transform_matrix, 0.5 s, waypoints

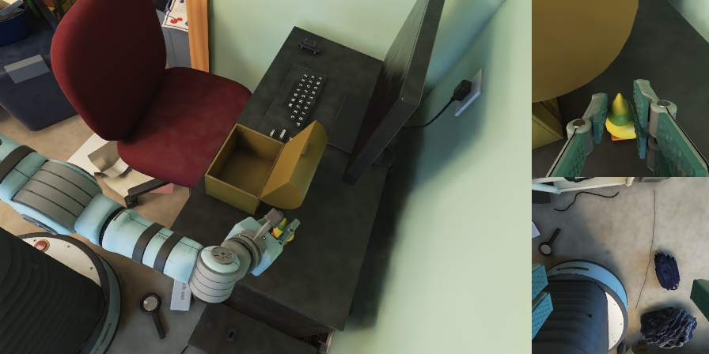R 454 -212 686, 0 0 -100, 0 -100 0, 120. L 614 388 784, 27 74 -62, 94 -35 0, 24. Camera 599 130 1411, -8 48 -87, 91 39 13
right matrix: 1.000 0.000 -0.001 0.454 0.000 -1.000 0.000 -0.212 -0.001 0.000 -1.000 0.686; gripper: 0.120
left matrix: 0.216 0.937 0.273 0.614 0.578 -0.349 0.738 0.388 0.787 -0.001 -0.617 0.784; gripper: 0.024

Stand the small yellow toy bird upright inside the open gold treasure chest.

right matrix: 1.000 0.000 0.000 0.454 0.000 -1.000 0.000 -0.212 0.000 0.000 -1.000 0.686
left matrix: 0.164 0.965 0.203 0.571 0.605 -0.261 0.752 0.333 0.779 -0.001 -0.627 0.835; gripper: 0.014
